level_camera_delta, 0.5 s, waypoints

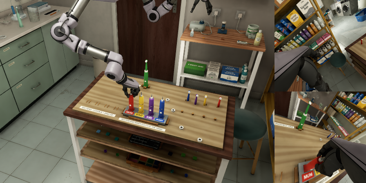R -36 806 1101, 0 100 0, 89 0 45, 18, tips 15 31 124, 22 65 125, 5 62 124, -11 40 63, -27 38 56. L 432 492 1631, 0 100 0, -94 0 35, 96, tips 15 12 123, 26 -105 124, 5 -106 125, -16 -106 122, -40 -102 103. Base. Camera 953, 0 58 82, 100 0 0

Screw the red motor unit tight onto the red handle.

R501500502501618500485t502519494i499488496m500491497r500501494l500501497 L500500500 B500500500
